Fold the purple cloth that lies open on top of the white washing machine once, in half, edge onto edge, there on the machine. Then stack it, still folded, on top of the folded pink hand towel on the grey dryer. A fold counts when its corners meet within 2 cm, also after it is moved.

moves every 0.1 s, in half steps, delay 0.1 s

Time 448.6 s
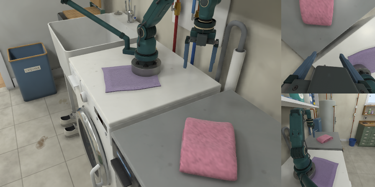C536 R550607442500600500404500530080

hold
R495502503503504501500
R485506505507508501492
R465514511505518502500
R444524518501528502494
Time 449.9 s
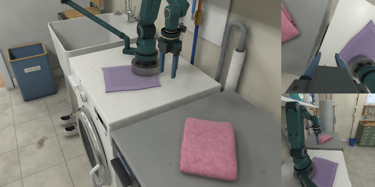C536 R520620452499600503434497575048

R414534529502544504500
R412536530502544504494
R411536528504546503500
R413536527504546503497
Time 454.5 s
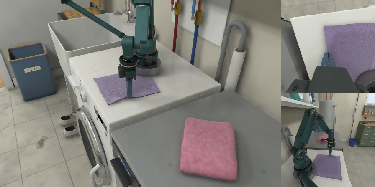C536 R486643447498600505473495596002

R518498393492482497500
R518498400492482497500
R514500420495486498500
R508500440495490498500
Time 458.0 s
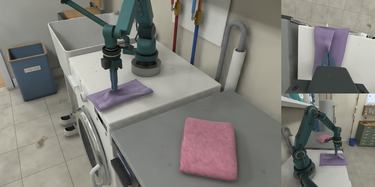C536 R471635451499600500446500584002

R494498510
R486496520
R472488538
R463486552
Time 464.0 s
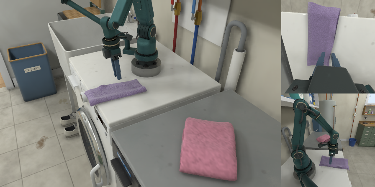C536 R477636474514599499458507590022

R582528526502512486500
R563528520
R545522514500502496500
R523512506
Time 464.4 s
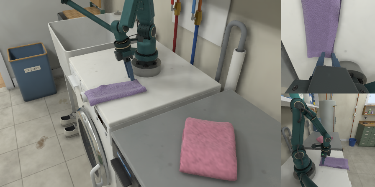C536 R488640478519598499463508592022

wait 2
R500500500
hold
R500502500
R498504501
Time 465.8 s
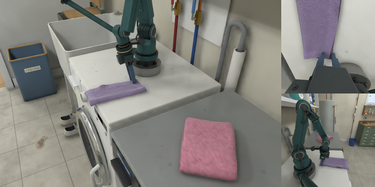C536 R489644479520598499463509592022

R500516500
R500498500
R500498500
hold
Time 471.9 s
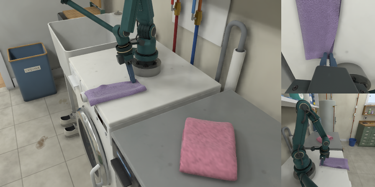C536 R489644479520598498463509592008

R504488504
R508484507505500502500
R509484509507500501500
R507488510508500503500
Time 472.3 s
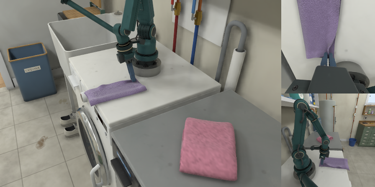C536 R490643480520598499463508592004

hold
R502496504503500501495
hold
hold
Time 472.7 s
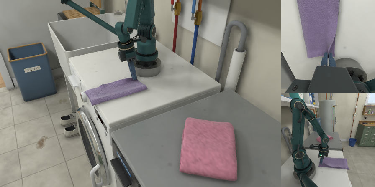C536 R491641481518598503463504593003

hold
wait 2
R500496500501500502500
R500490500502500504500
R499480503503500505500
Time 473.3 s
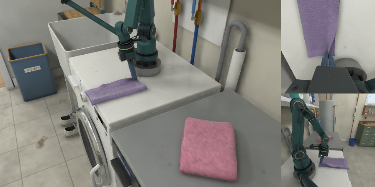C536 R491641481519598503463504593003

R499474507505500506500
R496478511
R495488513504500500500
R495500513503500496500
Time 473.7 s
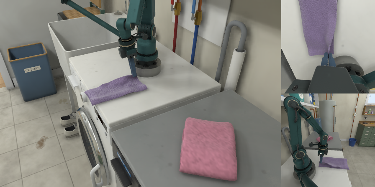C536 R490637482515599505463501593003

R495506513503500496500
hold
R500504504502500499500
R500502500
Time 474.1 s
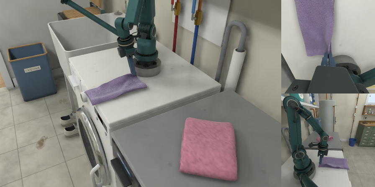C536 R490637484517598507463500593003

hold
hold
hold
R497500504502500499500
R497502508503500496500
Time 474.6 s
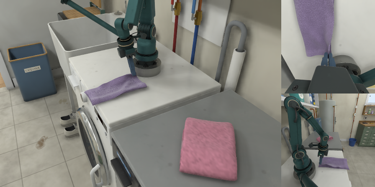C536 R490638484517598507463500593003

R495508513504500494500
R497516517503498492500
R496520515504498494500
R498518510
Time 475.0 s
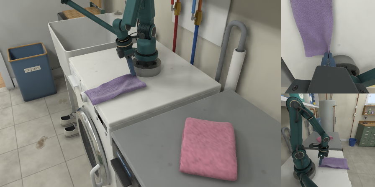C536 R489639486520598508463500593003

R498512505502500499500
hold
R500502500
hold
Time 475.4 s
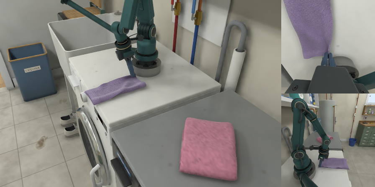C536 R489641487522597509462500593003

hold
R500500500499500498519
hold
hold
hold
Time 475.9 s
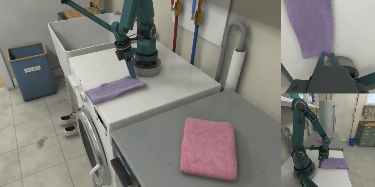C536 R489641487522597509462500593022

R500498500
R499490498501500502500
R498480496499500503503
R496468491497500508500
R496460487495502513500
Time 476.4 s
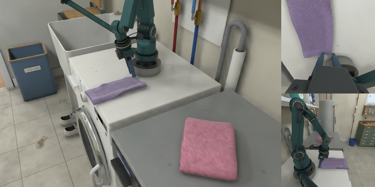C536 R489638486521597508462500593025

R494462483495502516500
R495472485494502514500
R496484488
R499494494497500504500
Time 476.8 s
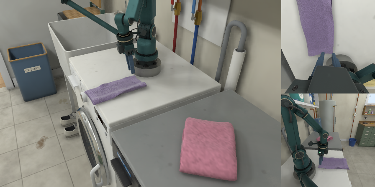C536 R488633484513599505463500593025

hold
R500500500
hold
R498500501498498501503
R493500495496490502500
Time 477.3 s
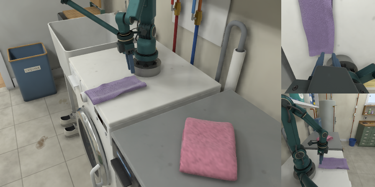C536 R488633484512599505463500593025

R488500488493478504506
R476498478487458504500
R465496470481438507505
R456494461476424510500
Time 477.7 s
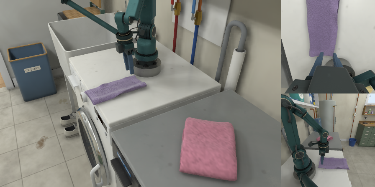C536 R485633481510599501449504586037

R452494457474418511505
R451494455472414511500
R449496456472414511505
R449498456472412511500
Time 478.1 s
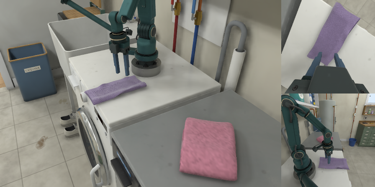C536 R477632474507599489415511551047

R448500454472414511506
R445510451472414511500
R440520447472416511505
R437530444474418511500
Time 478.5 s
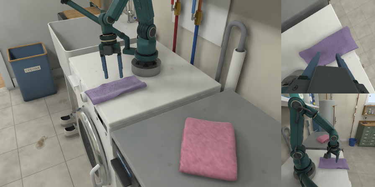C536 R467633465510596476401509495058

R439534443477424511500
R448532454480440510500
R464524467486456507500
R480514481491476504500
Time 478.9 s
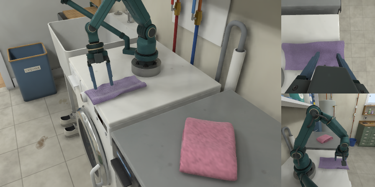C536 R458638457516594469408502460058

R491506491495488503503
hold
hold
hold
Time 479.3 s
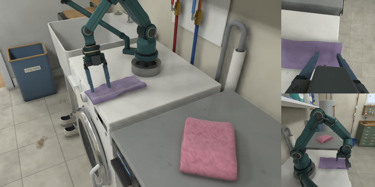C536 R456639455517593468412500453061

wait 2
R501502502
R503506501
R504510503
R504514503
R504514503
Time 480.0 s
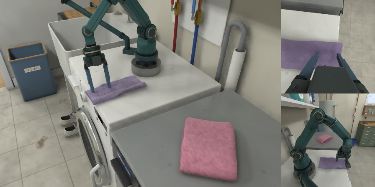C536 R457640455517593467412499453061

R504514503
R503514501
R500514500
R500514500
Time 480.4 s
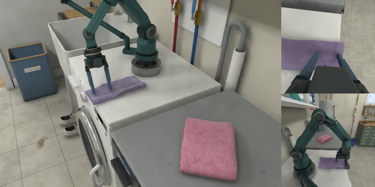C536 R457642456517593468412500453061

R500514500
R500516500500500500497
R500516500
R500500500
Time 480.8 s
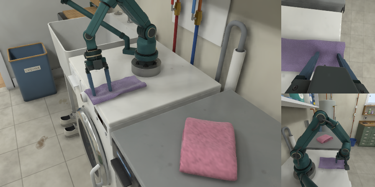C536 R457644456517593467412500453059

hold
hold
hold
R500502500500500500503
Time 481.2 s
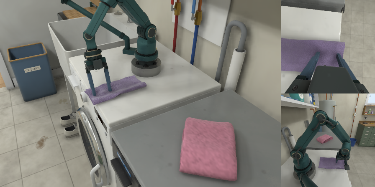C536 R457644456517593467412500453058

hold
R500502500500500500497
hold
R500504500502500499490
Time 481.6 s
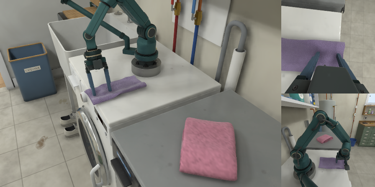C536 R457644456517593467412499453058

R500504500502500499490
R500504500502500499490
R500504500500500500490
R500504500500500500490
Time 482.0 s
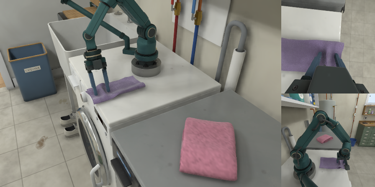C536 R457644456517593468412500453039

R502504499500500500490
R502504499500500500490
R503504501500500500490
R501504502500500500490
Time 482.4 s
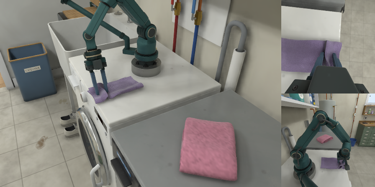C536 R457644456517593467412500453025

R501504502502500499490
R500504500502500499490
R502504499502500499491
R502504499500500500493
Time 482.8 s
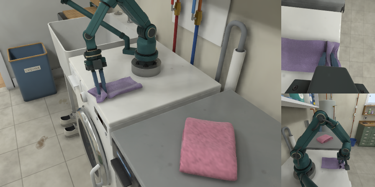C536 R457644456517593468412500453012

R502504499500500500494
R500504500500500500494
R500504500500500500494
hold
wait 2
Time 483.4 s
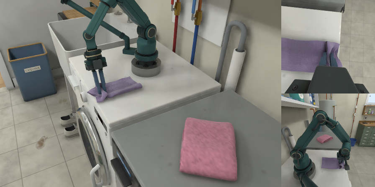C536 R457644456517593468411500453011

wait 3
R502496499
R503482501
R510460502
R519438502500498500500
R532418502500494500500
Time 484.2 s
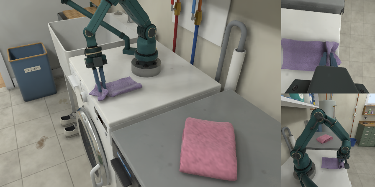C536 R458640456517593468411500454010

R544406503500492500500
R554400505500490500500
R560400504500490500500
R564402504501486497500
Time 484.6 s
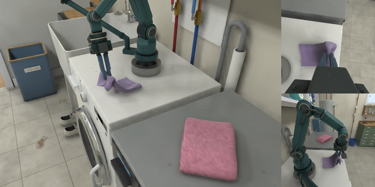C536 R467622457518593469414499449010

R568406502501484497500
R571412503501480497500
R570418501500480500500
R558436500500482500500
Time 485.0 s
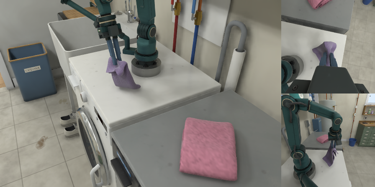C536 R477608457521593471419500442010

R542454499499488498500
R522476500
R511488499499496498500
hold
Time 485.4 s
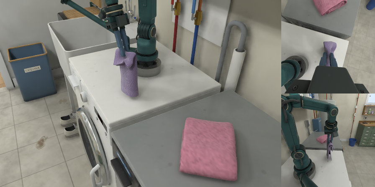C536 R484600457523593472423500437010

hold
hold
hold
hold
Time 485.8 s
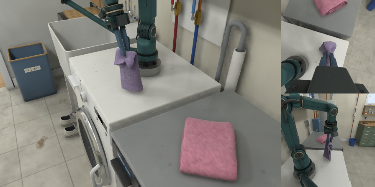C536 R484600457523593472423500436010

hold
hold
hold
hold
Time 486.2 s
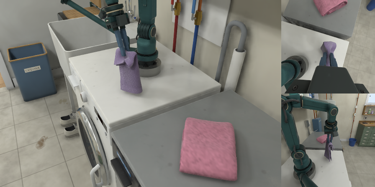C536 R484600457523593472423500436010

hold
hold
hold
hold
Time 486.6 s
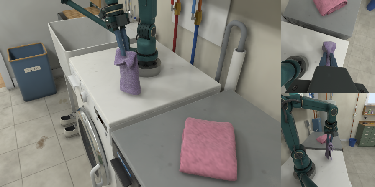C536 R484600457523593472423500436010

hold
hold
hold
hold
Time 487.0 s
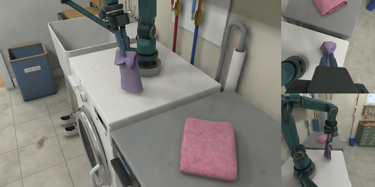C536 R484600457523593472423500436010

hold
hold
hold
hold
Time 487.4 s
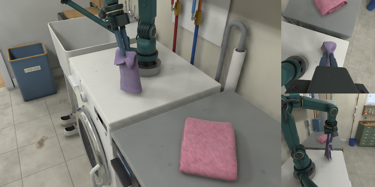C536 R484600457523593472423500436010

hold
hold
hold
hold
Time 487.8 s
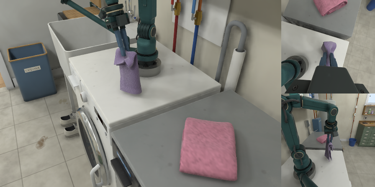C536 R484600457523593472423500436010

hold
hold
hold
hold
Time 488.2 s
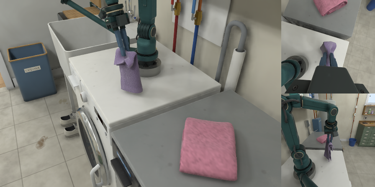C536 R484600457523593472423500436010

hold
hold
R514500493500496500500
R532498484500492500500
